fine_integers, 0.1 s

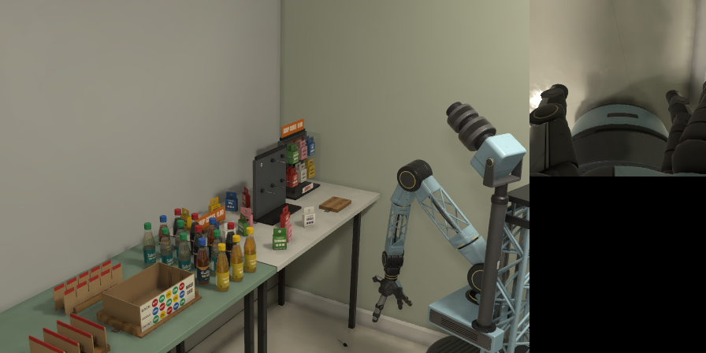R 528 33 341, 0 1 -100, 0 -100 -1, 152, tips 0 -93 176, 30 125 157, 0 91 178, -30 124 157. Base. Camera -1148 2176 1901, 73 -60 -31, -63 -77 0
52768,3333,34122,-31362,-16,-66,15230,0,-9262,17572,3034,12475,15673,0,9067,17808,-3034,12441,15731,0,0,0

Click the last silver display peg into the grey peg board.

53011,3322,33766,-31364,-16,-61,15191,0,-9156,17576,3034,12482,15666,0,9043,17865,-3034,12443,15749,-9,0,6
